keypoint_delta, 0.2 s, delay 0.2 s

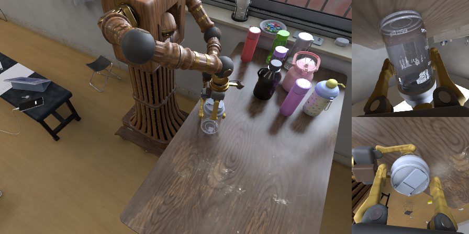R 156 711 581, 0 100 0, -14 0 -99, 100. L 156 782 588, 0 34 -94, 100 0 0, 86. Camera 862, 0 80 60, 100 0 0

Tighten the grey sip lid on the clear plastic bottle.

R500500499483500451519501553 L500500500490501499509501499
